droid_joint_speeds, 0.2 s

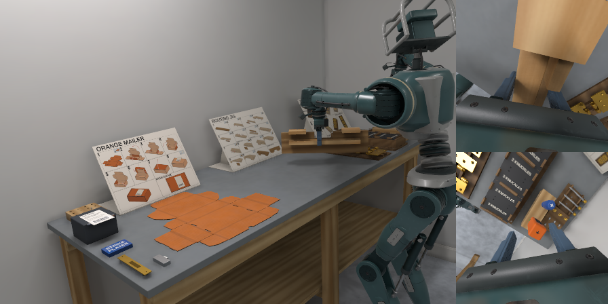R joints 98 80 -70 53 -101 104 104, 393 -681 295, 18 2 -98, 74 -66 12, 66. L joints 92 2 -101 69 -84 81 -80, 497 -40 127, 0 1 -100, 56 -83 -1, 58. Torso joints 416. Base. Camera -540 1572 590, 70 -67 -25, -70 -71 -8

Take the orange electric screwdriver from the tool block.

[0.26, -0.11, -0.20, -0.53, -0.10, -0.08, 1.16, 0.40, 0.00, 0.00, 0.00, 0.00, 0.00, 0.00, 0.00, 0.84, 0.003, 0.000, 0.000, 0.00]
